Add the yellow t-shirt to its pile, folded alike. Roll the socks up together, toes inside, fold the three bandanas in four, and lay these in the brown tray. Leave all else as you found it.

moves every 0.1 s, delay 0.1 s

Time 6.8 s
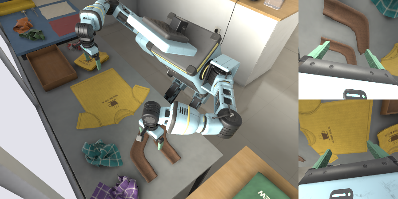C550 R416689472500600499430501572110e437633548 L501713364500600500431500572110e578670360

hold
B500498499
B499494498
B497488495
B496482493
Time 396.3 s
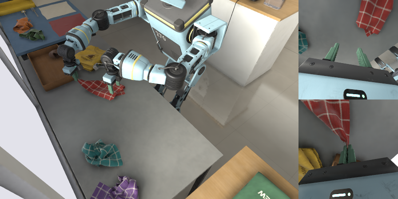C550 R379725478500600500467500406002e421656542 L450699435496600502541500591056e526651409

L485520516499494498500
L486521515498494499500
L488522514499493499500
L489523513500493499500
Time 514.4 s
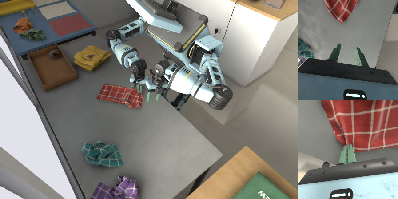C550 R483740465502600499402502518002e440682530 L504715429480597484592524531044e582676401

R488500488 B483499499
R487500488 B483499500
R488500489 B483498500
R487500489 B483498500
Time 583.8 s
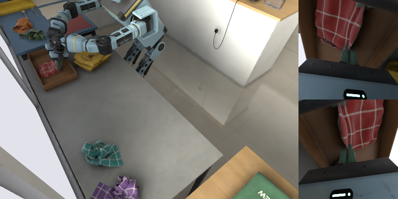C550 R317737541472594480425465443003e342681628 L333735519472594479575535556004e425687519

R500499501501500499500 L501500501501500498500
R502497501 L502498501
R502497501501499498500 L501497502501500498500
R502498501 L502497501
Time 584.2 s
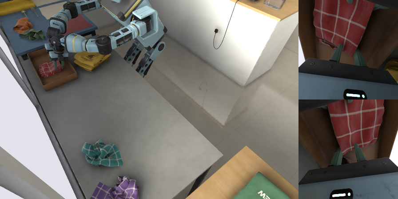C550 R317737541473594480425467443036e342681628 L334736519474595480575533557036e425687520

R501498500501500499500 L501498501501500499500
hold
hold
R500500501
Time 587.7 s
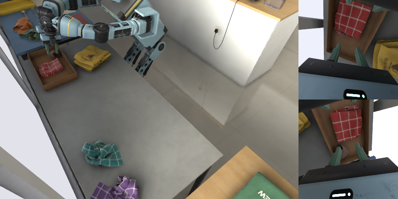C550 R320702538479596483423473442044e350663621 L336700517478596484577527558044e423667523

B500510500
B500512500
B500514500
B500516499
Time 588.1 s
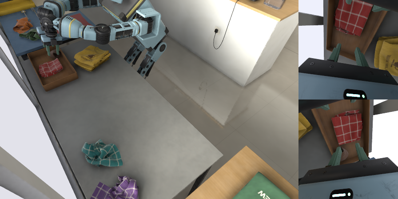C550 R323702535479596483423473442044e352663618 L339700513478596484577527558044e425667519

B500517499
B500519500
B499521500
B499523500
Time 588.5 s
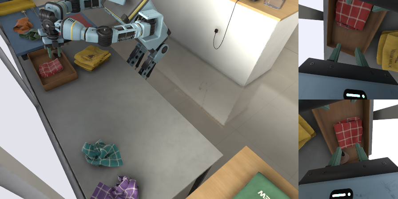C550 R327702529479596483423473442044e357663612 L344700507478596484577527558044e430667513

B500524500
B500526500
B500527499
B500529499
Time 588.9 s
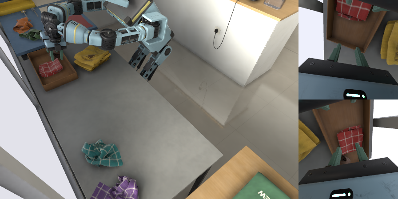C550 R334702520479596483423473442044e363663604 L350700498478596484577527558044e436667505

B500530499
B500532500
B500533500
B500534499
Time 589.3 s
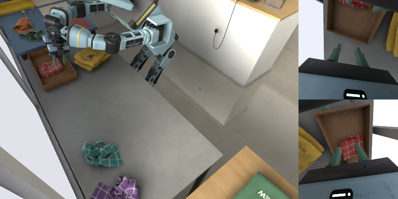C550 R342702510479596483423473442044e371663593 L358700488478596484577527558044e444667495

B499535499
B499536500
B500537500
B500537499
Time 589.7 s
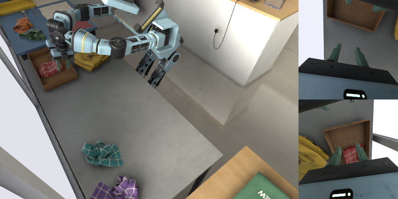C550 R351702498478596483423473442044e380663582 L368700476478596484577527558044e453667483

B500538499
B500539499
B500540499
B499540500
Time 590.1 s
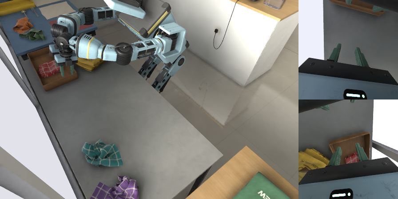C550 R361702485478596484423473442044e390663569 L377700463478596484577527557044e462667470

B499540500
B500541499
B500541499
B500541499
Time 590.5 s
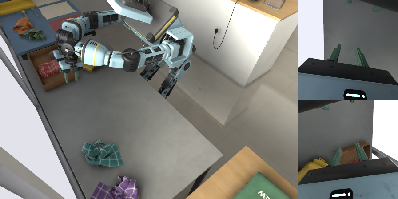C550 R371702471478596484423473443044e401663555 L388700449478596484577527557044e473667456

B500541500
B500540500
B499540499
B499540499
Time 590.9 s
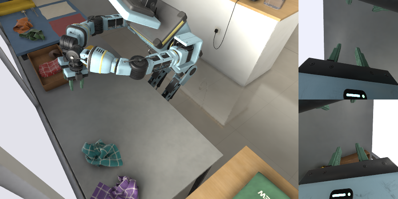C550 R382702457478596484423473443044e411663540 L398700435478596484577527557044e483667441

B500540499
B500539500
B500538500
B500537499
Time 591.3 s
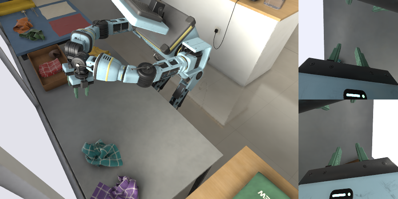C550 R392702443478596484423473443044e422663527 L408700421478596484578527557044e494667428

B500537499
B499536499
B499535500
B500534500
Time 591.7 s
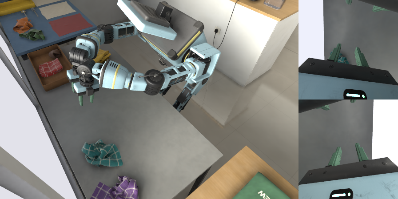C550 R401702431478596484423473443044e431663514 L417700409478596484578527557044e503667415

B500532499
B500531499
B500530500
B500529500
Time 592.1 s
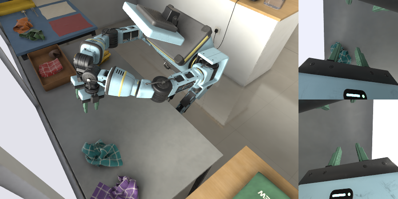C550 R409702420478596484422473443044e440663503 L426700398478596484578527557044e511667404

B500527499
B499525499
B499524500
B500523500
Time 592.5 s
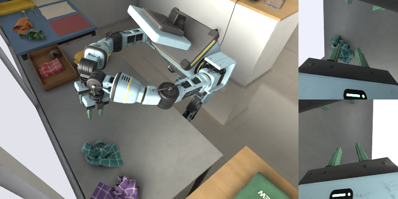C550 R416702411478596484422473443044e447663494 L432700389478596484578527557044e518667394

B500521500
B500519500
B500517500
B500515499
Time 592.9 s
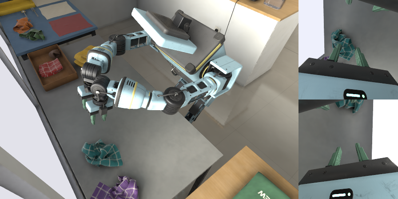C550 R422702403478596484422473443044e452663486 L438700381478596484578527557044e524667387

B500513499
B500511500
B500509500
B500507500
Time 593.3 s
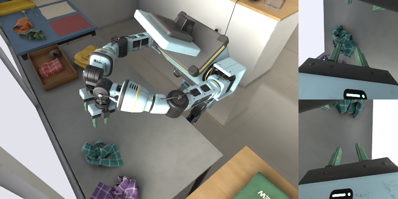C550 R425702399478596484422473443044e456663482 L441700377478596484578527557044e527667382

B500505500
B500504500
hold
hold
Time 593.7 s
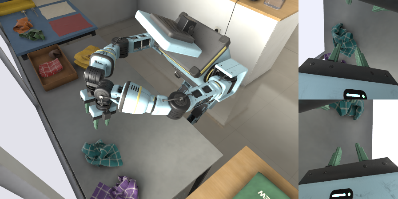C550 R426702398478596484422473443044e457663480 L442700376478596484578527557044e528667380

hold
R500500500500499501518 L501500499500500500494
R502501499500497502500 L502501497
R503501498501495504500 L504502493501501499500
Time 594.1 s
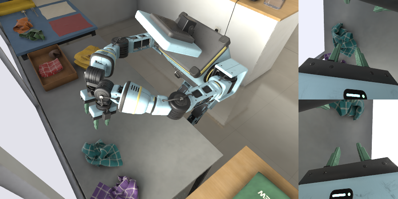C550 R426702398477596484423472442058e457663480 L442700375478596484578527557038e529667380

R504502497501493506500 L505502491501502498500
R506503496501490508500 L507503488501502498500
R507504496501488510500 L508504486501502498500
R507504494501487511500 L509504485501502498500
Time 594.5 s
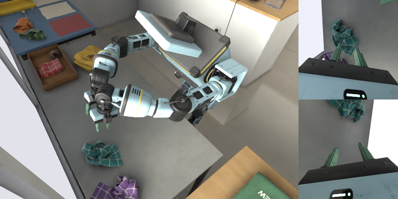C550 R428703396470594481434466433062e456663481 L445701371480597486580524555038e530668378

R507504494501487511500 L509504484501502497500
R507505493501487511500 L508505485501503497500
R506506493502487511500 L507505486501503498500
R506506493502487511500 L508505486501503498500
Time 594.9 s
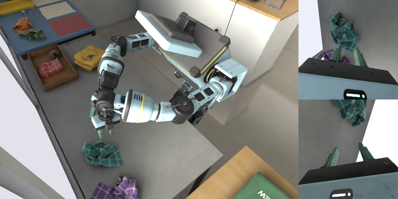C550 R431705393459588475455457421062e454664483 L448703365483598489583520552038e532669375

R507505493501487511500 L508505487501502497500
R507506492501487511500e499498502 L507506488501502497500
R506506492501486511500 L506506489500503498500
R506506492501486511500 L506507488500503498500
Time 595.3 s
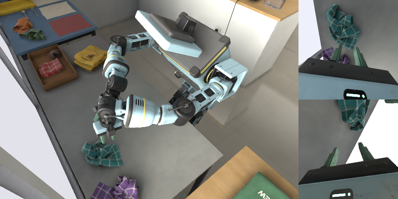C550 R434707390450580468480453414062e454664484 L452706359487599491585516549038e533670373

R506507492502487511500 L506506489501502497500
R505507492503489512500 L506506490502502497500
R505507492505491513500 L505506490501502498500
R505508492506492514500 L505507490501502498500
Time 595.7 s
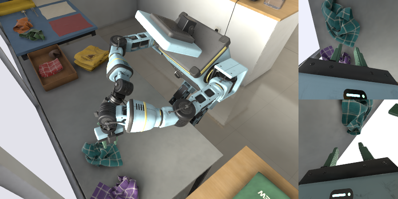C550 R437710387443572461504455411062e454665484 L454709355490599493588512546038e534671373

R505508491506491514500 L505507491501502498500
R504509491505491514500 L505508491502502498500
R505509491505492514500 L504508491502502498500
R505510491506492514500 L504509492501502497500
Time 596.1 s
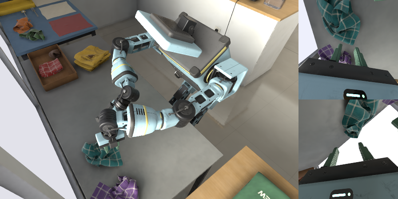C550 R439714383434562458525465410062e457665480 L456712350493600495589509544038e534672373

R504511491506492514500 L504509493501502497500
R503511491506492514500 L504509493501502498500
R504511490506491514500e509503489 L504509493501502498500
R504511490505491514500 L503509493501502498500
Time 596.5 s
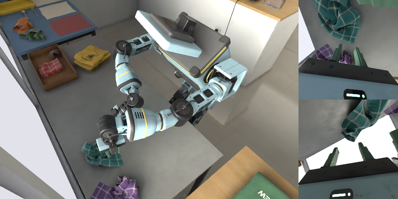C550 R441718379427551454542481411062e460667475 L458716347496600497591505541038e532673374

R503511490505492513500 L502508494502502498500
R503510492505494511500 L502506496501502498500
R502508493504495509500 L502506497
R502505495502496506500 L501505497500500499500
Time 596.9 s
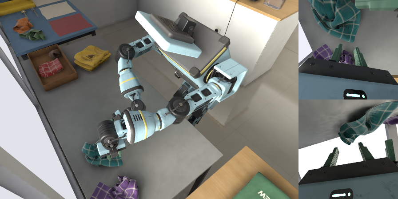C550 R442723375424541449554496416062e464669471 L459719345499600499592501538038e529673378

R501503497501498504500 L501503498501500499500
hold
R500501500
L500500499
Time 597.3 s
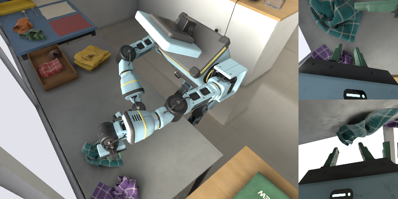C550 R443724374423537448556500417062e465670469 L460720344500600500592500538038e527673381

hold
hold
hold
R500500500500499500500
hold
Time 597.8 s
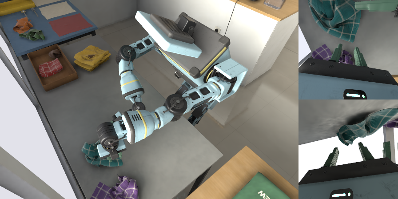C550 R443724374423537448556500417062e465671470 L460720344500600500592500538038e526673382

hold
R500501499 L499502500
R499502499 L499504500
R497505498 L499507501
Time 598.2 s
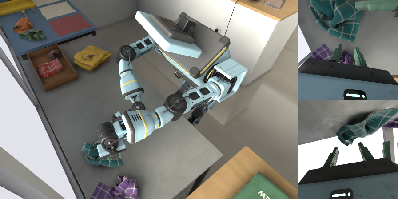C550 R442724374424537447557500418062e465671470 L459720344500600500592500538038e526673382

R495507497 L499510500
R494508495 L498514500e497504504
R492508494 L498516500e500506502
R491509494 L498517500e501508499
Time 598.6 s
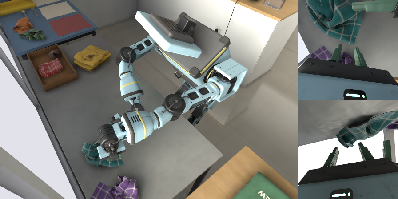C550 R441727372424537447557500418062e466673469 L459725344500600500592500538038e525675384

R491509493501501500500 L499519500500500500500e503511498
R490506492 L499517500e502509499
R490505493500500500500 L500517499e500508501
R491505495e500512500 L500515499e497506506
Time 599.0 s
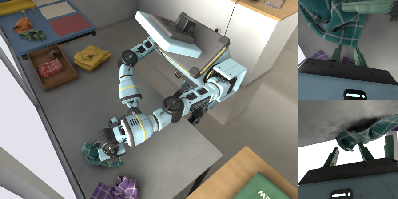C550 R436730369423538448556500417062e468677467 L458732345500600500592500538038e525679383

R493502495e500512500 L499512500e496505508
R495501496 L500507500e500503501
R497502498 L501506500e507505492
Le506502492
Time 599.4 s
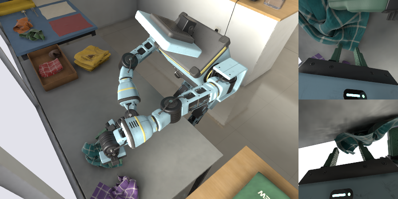C550 R433732367423538448556500417062e468681467 L458738345500600500592500538038e524681384

hold
R500499500
hold
hold
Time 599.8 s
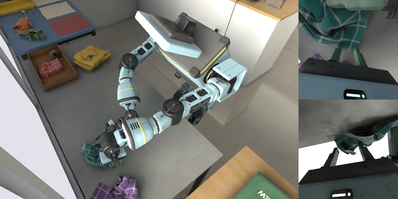C550 R433732367423538448556500417062e468681467 L458738344500600500592500538038e525682383

hold
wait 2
R499500501500500500493
R498500503 Le505501494
R496499504499500500493
